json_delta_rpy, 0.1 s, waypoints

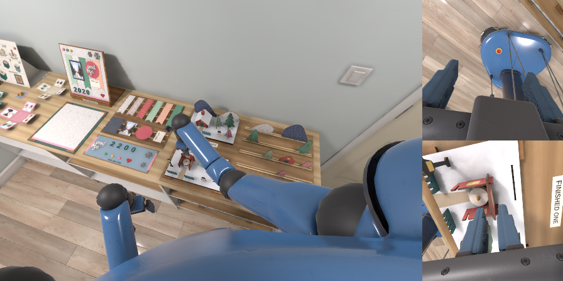R 553 5 123, 0 0 -100, 87 -50 0, 18. L 299 232 156, 0 -1 -100, 0 -100 1, 94. Base. Camera 99 -15 898, 53 -12 -84, -22 -98 0

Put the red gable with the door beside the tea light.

{"right": {"position": {"x": -15.5, "y": -65.6, "z": 40.8}, "rotation": {"roll": 0.3, "pitch": -0.3, "yaw": 0.3}, "grip": 0.29}, "left": {"position": {"x": 0.1, "y": -0.5, "z": 0.0}, "rotation": {"roll": 0.3, "pitch": 0.0, "yaw": 0.0}}, "base": {"forward": -0.5, "left": 0.1, "turn_left": 0.0}}
